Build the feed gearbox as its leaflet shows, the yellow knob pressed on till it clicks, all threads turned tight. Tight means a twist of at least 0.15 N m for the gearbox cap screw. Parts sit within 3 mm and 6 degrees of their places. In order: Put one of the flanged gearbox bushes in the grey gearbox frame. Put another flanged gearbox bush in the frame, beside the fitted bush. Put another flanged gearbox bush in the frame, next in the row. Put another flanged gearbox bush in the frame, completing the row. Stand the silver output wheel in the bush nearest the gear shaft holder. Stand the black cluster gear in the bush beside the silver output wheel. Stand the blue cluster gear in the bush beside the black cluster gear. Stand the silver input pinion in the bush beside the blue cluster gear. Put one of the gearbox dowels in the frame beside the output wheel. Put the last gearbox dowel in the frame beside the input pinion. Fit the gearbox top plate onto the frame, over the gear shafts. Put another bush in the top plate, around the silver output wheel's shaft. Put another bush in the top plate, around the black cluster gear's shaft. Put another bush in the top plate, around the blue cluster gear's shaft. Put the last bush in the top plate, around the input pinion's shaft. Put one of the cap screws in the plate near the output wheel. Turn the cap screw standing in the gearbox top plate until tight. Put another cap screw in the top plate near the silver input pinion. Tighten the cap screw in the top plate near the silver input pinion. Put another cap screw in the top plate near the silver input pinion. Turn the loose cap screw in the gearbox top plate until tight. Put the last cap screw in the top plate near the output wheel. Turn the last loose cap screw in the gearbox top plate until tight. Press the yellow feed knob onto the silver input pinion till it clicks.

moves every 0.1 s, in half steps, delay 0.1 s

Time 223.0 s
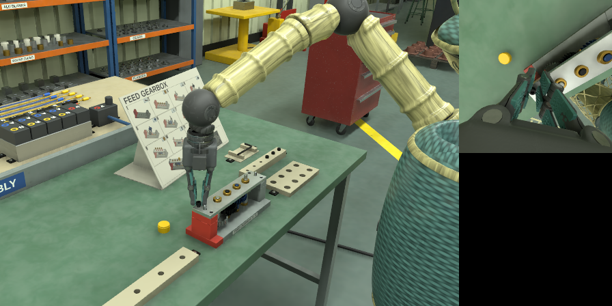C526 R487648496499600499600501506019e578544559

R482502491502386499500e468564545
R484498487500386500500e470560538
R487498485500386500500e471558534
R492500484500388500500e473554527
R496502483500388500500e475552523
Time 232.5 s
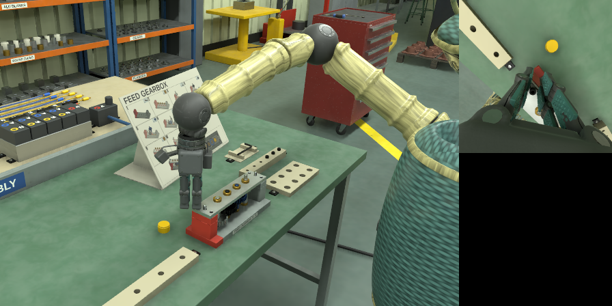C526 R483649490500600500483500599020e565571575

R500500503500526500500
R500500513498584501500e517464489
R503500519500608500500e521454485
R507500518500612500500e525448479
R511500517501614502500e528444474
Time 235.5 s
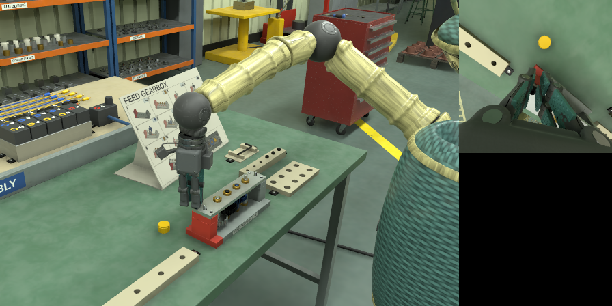C526 R483649492500600499533501594012e568564573

R515502511503612500500e529440466
R518502509502610499500e528440458
R518502506502602499500e527444454
R514502504502578499500e519458461
R508502501502536499510e506480479
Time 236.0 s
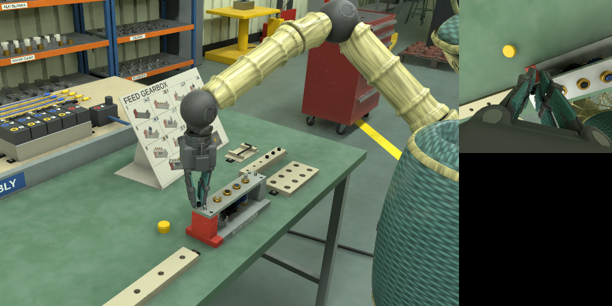C526 R486649495499600499598501519012e576548564

R496502498502468499507
R485500497502412499500e474548537
R482498494502390499500e469564544
R484500493500388500500e470562538
R488500486500388500500e470558530
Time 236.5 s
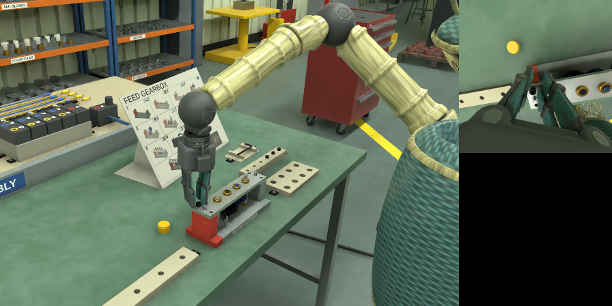C526 R484649495500600500579500562019e572557570

R489498483500388500500e471556524
R493500482500388500500e474552519
R497500481500390500500e477548516
R500500484500410500500e482540513
R501500489500440500481e488526507
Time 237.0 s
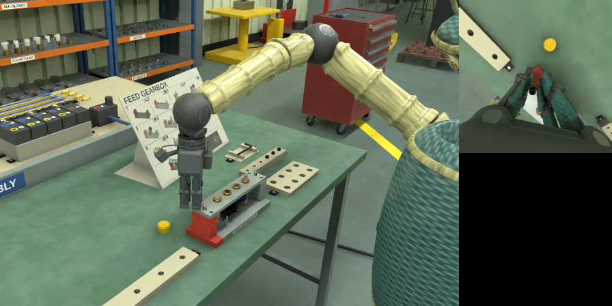C526 R482649491499600500496500600019e566569575

R500500500500504500500e502498499
R500500513500572500500e512470490
R503500519500606500500e520454483
R507500518500614500500e525446479
R511500517502614499500e526444475
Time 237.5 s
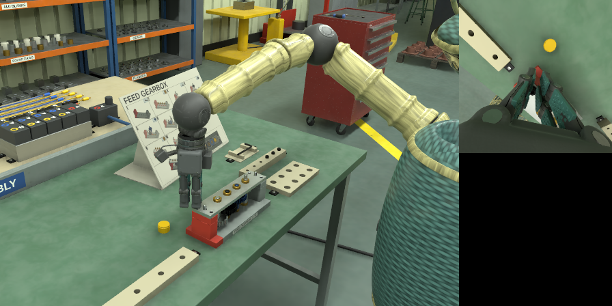C526 R482649492499600499516501599012e567567574

R514502514502612499500e525444471
R516502510502612499500e529442466
R519502507502614499500e528440458
R518502503502602499500e525444458
R514502501502574499500e519458463
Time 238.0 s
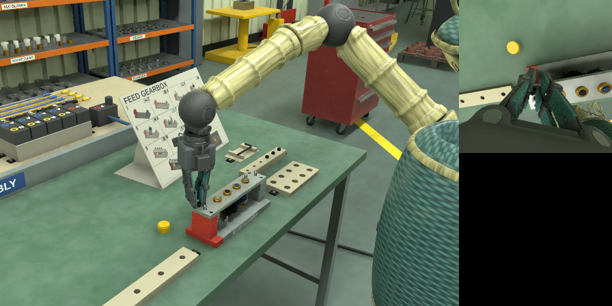C526 R485649496499600499594501533012e575551566

R504502499502524499510e506488485
R495502497502454499508
R485502494500406497500e472552539
R482500494500390500500e469562544
R485500492500388500500e471560537
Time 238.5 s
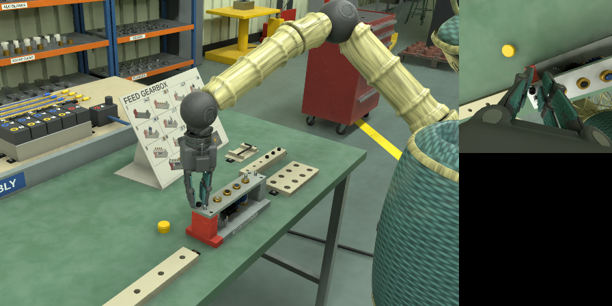C526 R486649495500600500593500538020e574552566

R488498486500388500500e472558529
R490500482500388500500e472554523
R493502482502388499500e474552519
R499500483502392499500e476548515
R501500486500416500500e483536511
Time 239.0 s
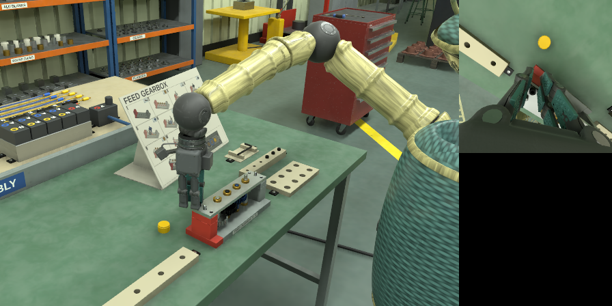C526 R482649491500600500512500599020e567567574

R501500492500452500480e492520506
R500500503500518500500
R500500513500580500500e515466490
R501500517500608500500e523454486
R505500519500614500500e526448481
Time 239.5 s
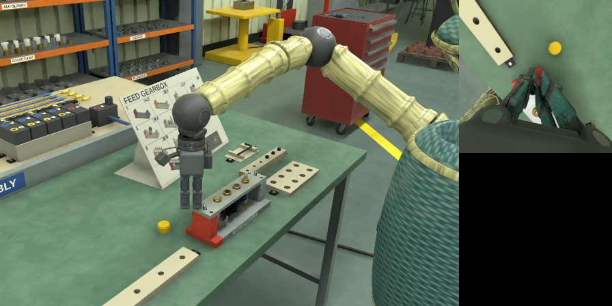C526 R482649491500600500510500599012e567566574

R508500516501614502500e528444477
R513500515503614500500e528442471
R515500511502612499500e527440464
R518500509502612499500e528438458
R517500504502594499500e523448459
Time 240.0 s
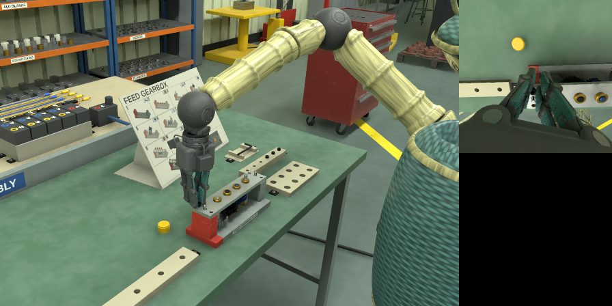C526 R485649495499600499587501549012e573554569

R513500503502568499500e517462465
R508500501502538499500e509478477
R503500500502514499500
hold
hold
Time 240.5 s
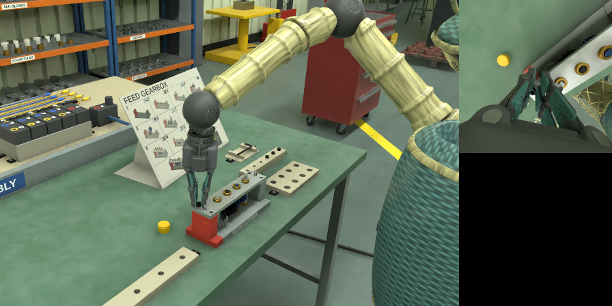C526 R487649496499600500600501496012e578546562

R498500501502480499510
R494500499502456499508e487526522
R487500497500426500500
R483500496499402498500e474556540
R484500490499390498500e470562538
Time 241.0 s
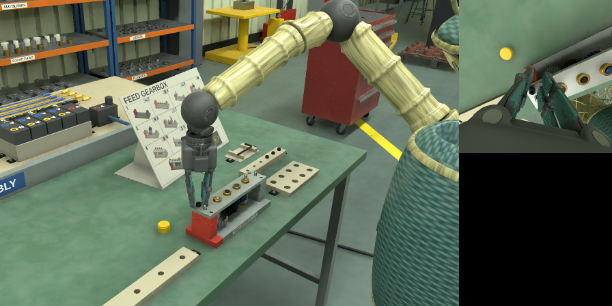C526 R485649495499600500593501537020e573554568

R485500489500388500500e470560533
R487500485500388500500e472556526
R493500482500388500500e473554520
R497500481500388500500e476550518
R500500482500390500480e479546515
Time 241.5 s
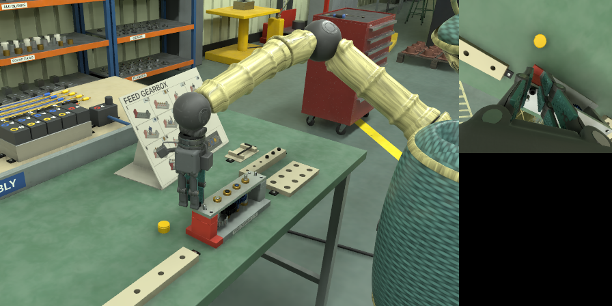C526 R483649492500600500524500597020e567566574

R501500492500448500500e490522506
R499500506500538500500
R500500516500594500500e520458486
R504500517501612502500e523454484
R507500518501614502500e525448479
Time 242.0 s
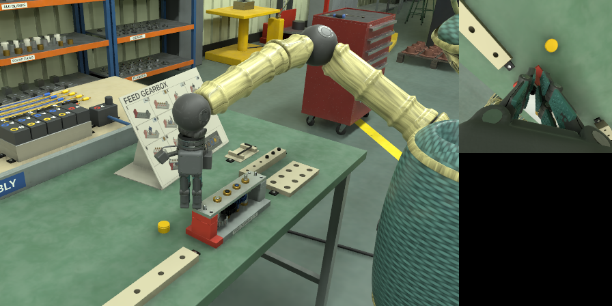C526 R483649491500600499512501599012e567568574

R510500515502612499500e527442473
R513500513502612499500e527440467
R516500510502612499500e528440461
R516500507502604499500e527442457
R514500504502578499500e520456462
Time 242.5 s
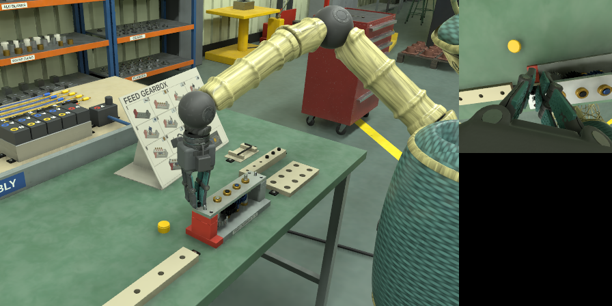C526 R485649495499600499593501537012e574553568

R507500502502536499510e509480479
R496500498502468499508e489518512
R486500496502412499500e474548535
R481502495502390499500e469560541
R484500490500388500500e470560536
